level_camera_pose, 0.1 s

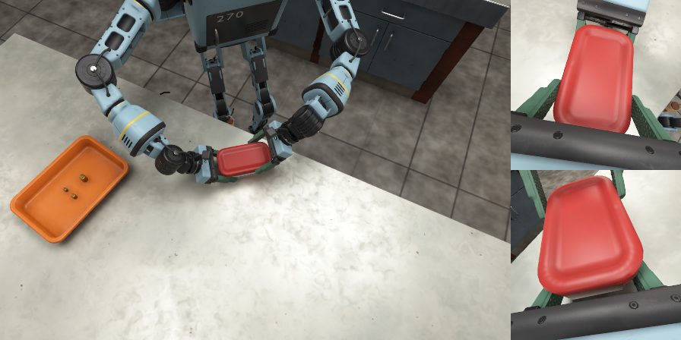R -67 999 484, 81 56 16, 20 0 -98, 77. L 15 954 504, -69 71 -17, -22 2 98, 97. Camera 1018, 1 90 43, 100 -1 0
R483750371581556516520500402077 L504739376431571483478502598097

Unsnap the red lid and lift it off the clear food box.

R483750371581557517520502402067 L504737376432570480479508597087
